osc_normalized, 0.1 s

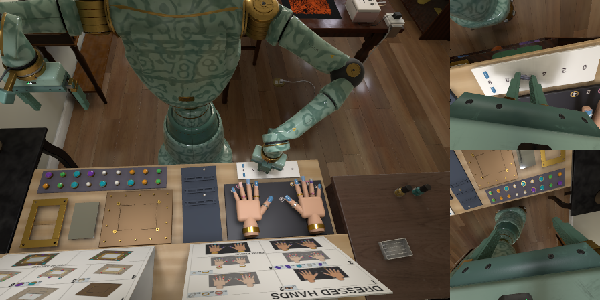R 357 -295 1142, -1 1 -100, 1 -100 -1, 110. L 401 286 802, 0 0 -100, 39 92 0, 20. Base. Camera 784 75 1682, -47 7 -88, 5 100 5

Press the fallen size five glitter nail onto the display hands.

[0.000, 0.000, 0.000, 0.000, 0.000, 0.000, -1.00, 0.000, 0.000, 0.000, 0.000, 0.000, 0.000, 0.64, 0.000, 0.000, 0.000]
